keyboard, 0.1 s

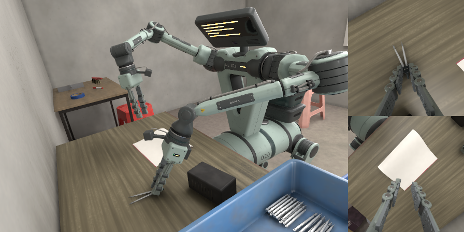R -172 298 813, 13 99 -6, -42 0 -91, 30. L -108 430 517, -49 87 -8, -16 0 99, 16. Camera 454, -5 38 92, 99 13 0

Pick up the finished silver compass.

L> r4 x16
